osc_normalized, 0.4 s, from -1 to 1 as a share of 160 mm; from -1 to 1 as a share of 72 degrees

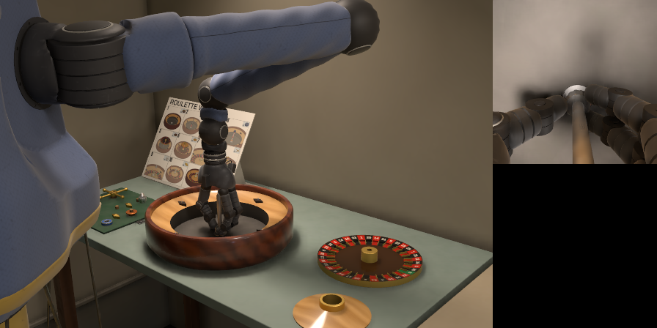R 595 -300 37, -1 -2 -100, -42 -91 2, 15, tips 0 -19 176, 15 19 177, -15 17 177. Base. Camera -903 -731 716, 93 22 -31, 22 -98 -3

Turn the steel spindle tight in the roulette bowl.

[0.011, -0.006, 0.001, -0.002, -0.006, -0.573, 1.00, 0.000, 0.031, -0.018, 0.000, -0.022, -0.012, 0.000, -0.026, -0.013, 0.000, 0.000, 0.000]
